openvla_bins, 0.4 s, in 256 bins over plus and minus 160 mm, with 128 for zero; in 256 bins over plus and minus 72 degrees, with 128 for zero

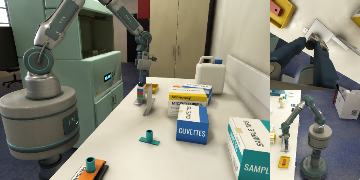R 47 -48 1100, 1 96 29, 10 29 -95, 28. Camera 399, -1 -95 -30

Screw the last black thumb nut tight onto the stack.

124 128 128 129 157 137 54
